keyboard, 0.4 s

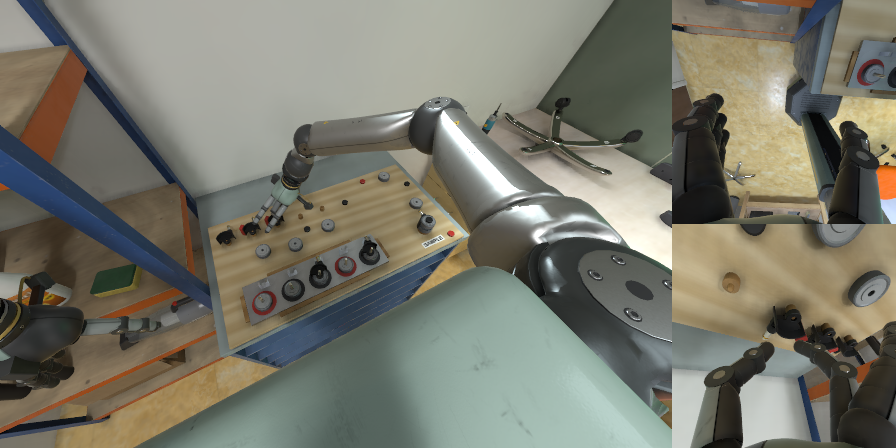R -196 605 500, -42 90 7, -42 -13 -90, 22, tips 0 -20 145, 23 102 129, 0 19 147, -23 102 129. L -408 445 55, 0 100 0, 90 0 43, 126, tips 0 76 145, 23 -74 147, 0 -74 147, -23 -74 147. Base. Camera 1550, 0 81 58, 100 0 0

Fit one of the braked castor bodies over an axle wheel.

R> a3 w4
